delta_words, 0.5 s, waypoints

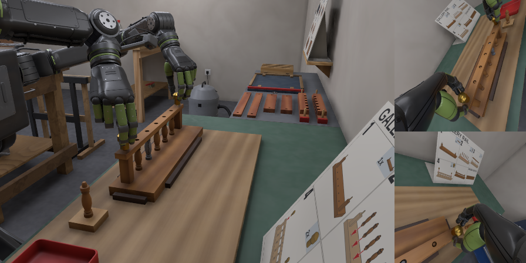R -145 236 604, 1 100 0, 38 0 -92, 31, tips 15 24 124, 24 69 125, 6 70 126, -10 40 63, -21 39 58. L -57 238 935, 1 100 1, -60 0 80, 30, tips 14 -24 124, 24 -69 125, 6 -69 125, -10 -41 63, -21 -39 57. Base. Camera 1243, 0 36 93, 100 0 0

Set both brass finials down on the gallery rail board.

R down 1 cw 48 close 10t500505500i500495500m500494499r500500502l500500502 L down 1 near 1 cw 49 close 9t501496500i500504500m500503501r500501503l500500502 B501500500
